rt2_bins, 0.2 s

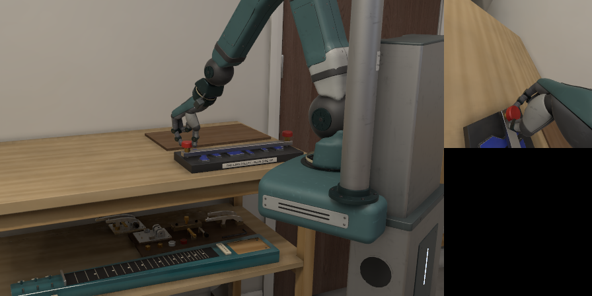R 522 -62 69, 1 -13 -99, 100 2 1, 12, tips 10 27 124, 17 66 125, 6 43 67. Base. Camera -416 1090 454, 56 -79 -26, -81 -58 1

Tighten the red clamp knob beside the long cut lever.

0 129 127 128 144 128 104 254 129 128 128 128 128 128 128 128 127 128 128 128
